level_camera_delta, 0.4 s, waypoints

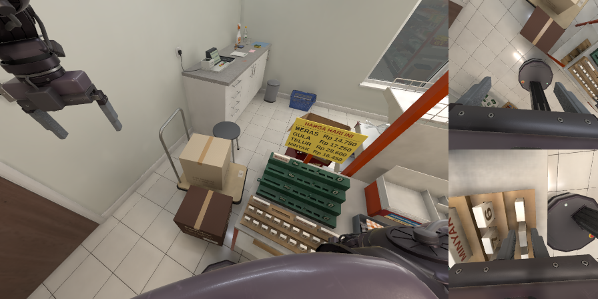R 427 785 82, 0 100 0, -46 0 -89, 26. L -322 233 276, 0 100 0, 97 0 24, 110. Base. Head -14 48. Camera 829, 0 74 67, 100 0 0

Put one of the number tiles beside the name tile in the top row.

R501500500500500500474 L500500500500500500500 B500500500
